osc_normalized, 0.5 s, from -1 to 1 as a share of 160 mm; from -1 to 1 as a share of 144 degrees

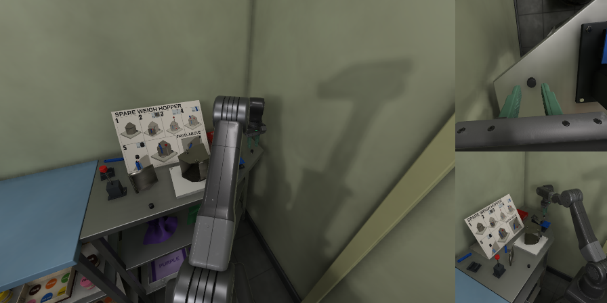R 675 -324 58, 0 0 -100, -20 98 0, 33. Base. Camera -82 -20 601, 79 -17 -59, -21 -98 0

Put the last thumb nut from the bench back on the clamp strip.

[-0.003, 0.011, -0.044, 0.000, 0.000, 0.000, 0.41, 0.000, 0.000, 0.000]
